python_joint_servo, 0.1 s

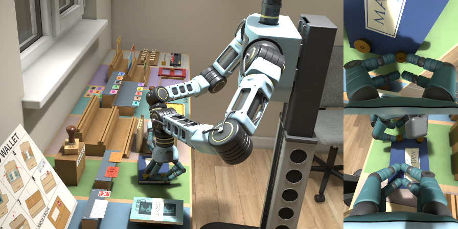R joints 29 6 -54 81 64 -68 30, 379 140 44, -18 68 -71, 97 25 0, 0, tips 18 -6 130, 19 7 130, -19 9 130, -19 -5 130. L joints 23 58 -55 117 49 -92 82, 335 270 14, -9 15 -98, -86 -51 0, 15, tips 19 16 108, 19 -15 108, -19 -8 105, -19 9 105. Torso joints 711. Base. Camera 207 1393 795, 10 -90 -42, -99 -13 6
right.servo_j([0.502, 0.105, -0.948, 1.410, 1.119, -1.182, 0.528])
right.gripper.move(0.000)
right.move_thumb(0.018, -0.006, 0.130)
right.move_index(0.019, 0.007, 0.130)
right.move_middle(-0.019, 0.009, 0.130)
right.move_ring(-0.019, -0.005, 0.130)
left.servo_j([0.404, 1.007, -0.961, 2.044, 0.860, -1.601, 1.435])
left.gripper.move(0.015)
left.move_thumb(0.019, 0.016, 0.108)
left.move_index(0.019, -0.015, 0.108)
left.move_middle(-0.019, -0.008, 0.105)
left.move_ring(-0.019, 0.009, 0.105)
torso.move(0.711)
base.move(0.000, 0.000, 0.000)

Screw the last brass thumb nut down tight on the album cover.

right.servo_j([0.501, 0.104, -0.949, 1.404, 1.119, -1.180, 0.524])
right.move_thumb(0.018, -0.005, 0.129)
right.move_index(0.019, 0.003, 0.129)
right.move_middle(-0.019, 0.006, 0.129)
right.move_ring(-0.019, -0.002, 0.129)
left.servo_j([0.470, 1.054, -1.065, 2.080, 0.784, -1.514, 0.857])
left.gripper.move(0.000)
left.move_thumb(0.019, 0.010, 0.104)
left.move_index(0.019, -0.007, 0.103)
left.move_middle(-0.019, -0.007, 0.104)
left.move_ring(-0.019, 0.009, 0.104)
